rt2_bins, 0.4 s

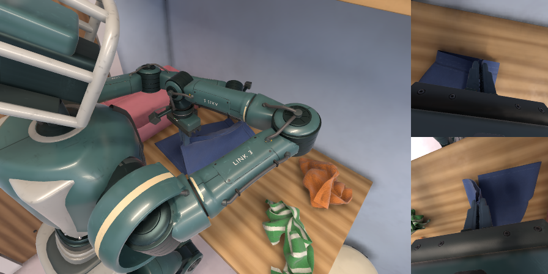R 309 -8 945, 1 -1 -100, 7 100 -1, 3. L 627 -26 852, 46 -3 -88, -7 -100 0, 4. Base. Camera -3 -390 1475, 50 47 -72, 70 -72 2

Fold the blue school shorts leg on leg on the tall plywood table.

0 128 128 128 128 128 128 255 128 128 128 128 128 128 255 129 144 128
